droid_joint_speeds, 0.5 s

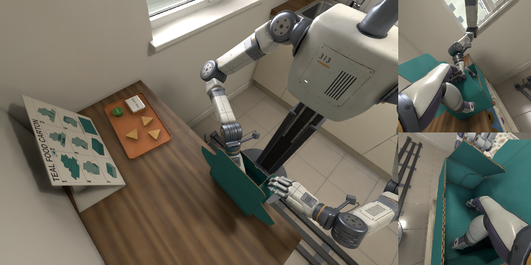R joints 28 36 -61 109 44 -52 0, 421 -32 895, -2 5 -100, 51 86 3, 96, tips 15 -10 123, 21 106 124, 4 106 125, -12 107 122, -29 105 102. L joints 4 36 -13 111 97 -77 -68, 383 128 1003, 0 -47 -88, 2 88 -47, 70, tips 15 -4 124, 21 -88 126, 4 -90 126, -13 -90 122, -27 -91 108. Torso joints 842. Base. Camera 777 64 1724, -39 -37 -84, -74 68 4

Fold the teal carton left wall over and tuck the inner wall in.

[0.00, 0.00, 0.00, 0.00, 0.00, 0.00, 0.00, 0.10, 0.000, 0.000, 0.000, 0.000, 0.000, 0.000, 0.000, 0.000, 0.000, 0.000, 0.000, 0.000, 0.000, 0.000, 0.000, 0.18, -0.03, -0.32, 0.05, -0.46, -0.03, 0.28, 0.27, 0.000, 0.000, 0.000, 0.000, -0.002, 0.000, 0.000, 0.000, 0.000, 0.000, 0.000, 0.000, 0.000, 0.000, 0.000, 0.000, 0.000, 0.000, 0.000]
